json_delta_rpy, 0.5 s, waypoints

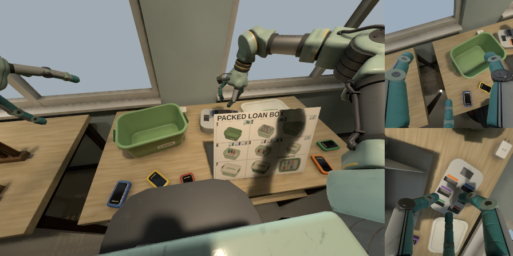R 573 -253 1014, 1 12 -99, 97 -23 -2, 45, tips 0 -31 146, 26 15 146, -26 15 146. L 463 331 1194, 60 -16 -79, 11 -95 28, 142, tips 0 82 147, 71 -41 147, -71 -41 147. Base. Head -9 49. Camera 103 -11 1393, 65 -10 -75, -15 -99 0

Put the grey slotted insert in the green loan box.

{"right": {"position": {"x": 45.4, "y": -20.1, "z": -67.3}, "rotation": {"roll": -7.1, "pitch": 0.7, "yaw": 0.2}, "thumb": {"thumb_x": 0.0, "thumb_y": -0.1, "thumb_z": 0.0}, "index": {"index_x": 0.0, "index_y": 0.3, "index_z": 0.6}, "middle": {"middle_x": 0.1, "middle_y": 0.3, "middle_z": 0.6}}, "left": {"position": {"x": 0.0, "y": 0.5, "z": -0.1}}, "base": {"forward": 0.0, "left": -0.1, "turn_left": 0.0}}
